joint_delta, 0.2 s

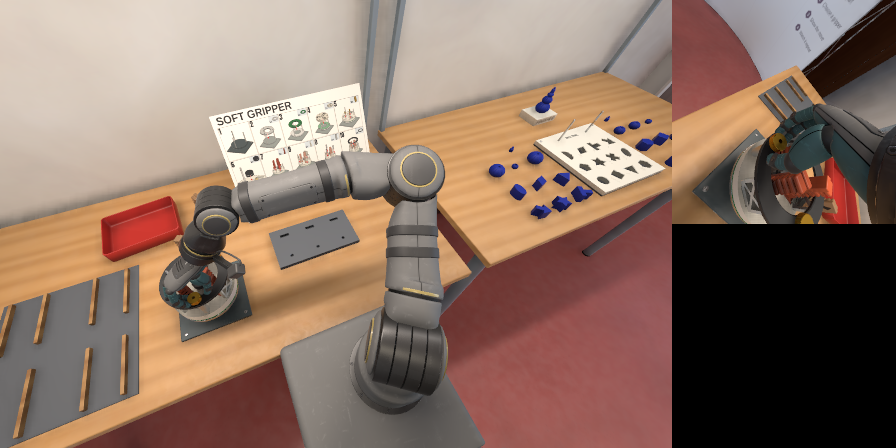R joints 36 64 98 119 -54 48 -16, 311 304 135, 0 0 -100, -10 99 0, 27, tips 12 22 105, 22 62 106, 5 62 106. Torso joints 524. Base. Camera 7 132 663, 55 -23 -80, -38 -93 0

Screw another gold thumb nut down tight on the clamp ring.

R447498474449498503496499t500498500i499497499m500497499 B500500500
